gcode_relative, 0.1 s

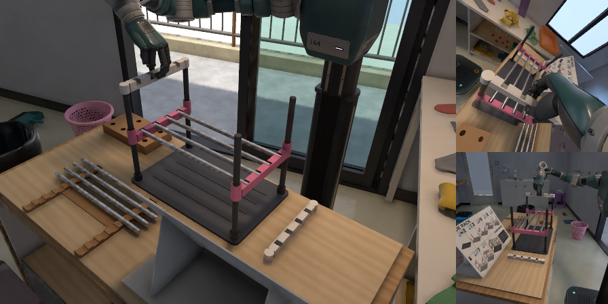R 504 -287 1105, 2 1 -100, 3 100 1, 15, tips 14 31 124, 24 61 125, 6 61 125, -10 43 56, -22 42 51. Base. Camera 1159 465 1536, -65 -50 -58, -62 79 2

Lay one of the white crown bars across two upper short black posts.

G91 G1 X0.0 Y0.0 Z0.0 A0.0 B0.0 C0.0 S0.3
M100 (thumb) -1.1 -13.9 4.5
M100 (index) 1.4 5.5 2.2
M100 (middle) 0.1 5.1 2.1
